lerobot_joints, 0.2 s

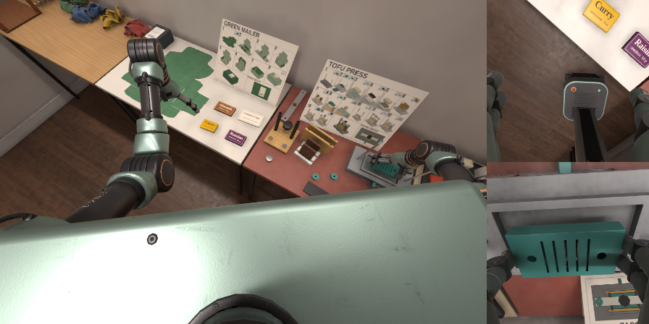R joints -12 55 63 60 -52 -76, 341 -673 76, 17 -13 -98, 60 80 0, 102, tips 0 -61 146, 12 58 147, -12 58 147. L joints 37 -6 76 -5 -113 92, 590 194 266, 0 0 -100, 0 -100 0, 126, tips 0 75 145, 12 -74 147, -12 -74 147. Torso joints 945. Base. Camera 112 -9 832, 39 -4 -92, -11 -99 0
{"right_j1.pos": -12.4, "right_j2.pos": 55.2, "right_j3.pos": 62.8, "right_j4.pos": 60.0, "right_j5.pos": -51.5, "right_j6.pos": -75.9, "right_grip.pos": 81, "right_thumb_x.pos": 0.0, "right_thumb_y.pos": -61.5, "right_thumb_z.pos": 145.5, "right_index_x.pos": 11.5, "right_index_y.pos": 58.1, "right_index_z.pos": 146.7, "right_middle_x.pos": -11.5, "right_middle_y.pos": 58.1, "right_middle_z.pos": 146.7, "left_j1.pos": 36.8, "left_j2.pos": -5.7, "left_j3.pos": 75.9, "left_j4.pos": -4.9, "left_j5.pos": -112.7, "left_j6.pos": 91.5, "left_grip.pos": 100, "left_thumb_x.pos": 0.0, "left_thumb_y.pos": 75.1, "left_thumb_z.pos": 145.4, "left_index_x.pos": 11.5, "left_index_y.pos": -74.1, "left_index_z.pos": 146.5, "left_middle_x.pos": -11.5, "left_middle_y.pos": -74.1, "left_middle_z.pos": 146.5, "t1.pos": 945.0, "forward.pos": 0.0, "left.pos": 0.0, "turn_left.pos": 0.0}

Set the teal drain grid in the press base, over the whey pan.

{"right_j1.pos": -12.5, "right_j2.pos": 54.8, "right_j3.pos": 62.9, "right_j4.pos": 59.6, "right_j5.pos": -51.4, "right_j6.pos": -75.7, "right_grip.pos": 69, "right_thumb_x.pos": 0.0, "right_thumb_y.pos": -42.8, "right_thumb_z.pos": 146.8, "right_index_x.pos": 11.5, "right_index_y.pos": 42.3, "right_index_z.pos": 147.7, "right_middle_x.pos": -11.5, "right_middle_y.pos": 43.4, "right_middle_z.pos": 147.7, "left_j1.pos": 36.7, "left_j2.pos": -5.7, "left_j3.pos": 76.0, "left_j4.pos": -4.9, "left_j5.pos": -112.7, "left_j6.pos": 91.5, "left_grip.pos": 100, "left_thumb_x.pos": 0.0, "left_thumb_y.pos": 75.2, "left_thumb_z.pos": 145.4, "left_index_x.pos": 11.5, "left_index_y.pos": -74.1, "left_index_z.pos": 146.5, "left_middle_x.pos": -11.5, "left_middle_y.pos": -74.1, "left_middle_z.pos": 146.5, "t1.pos": 945.0, "forward.pos": 0.0, "left.pos": 0.1, "turn_left.pos": 0.0}
